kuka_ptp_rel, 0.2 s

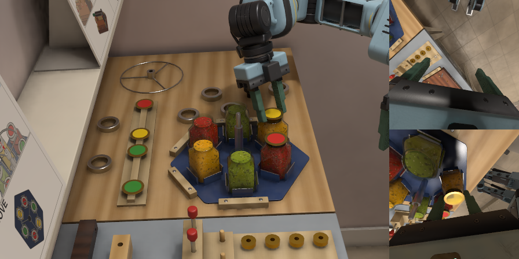R joints -30 73 71 125 107 -95 -60, 312 -435 98, 4 34 -94, -99 12 0, 46. L joints 143 7 -85 88 -66 98 -96, 431 -32 252, 0 0 -100, 0 100 0, 110. Torso joints 390. Base. Camera 1119 285 805, -52 -64 -57, -74 66 -6

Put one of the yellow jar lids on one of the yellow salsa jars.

R: PTP_REL {A1 -0.23, A2 -0.18, A3 -0.76, A4 0.01, A5 -0.56, A6 0.76, A7 -0.41}
R: GRIP(44.5)
L: PTP_REL {A1 -0.01, A2 -0.03, A3 -0.01, A4 -0.06, A5 -0.01, A6 0.01, A7 -0.03}
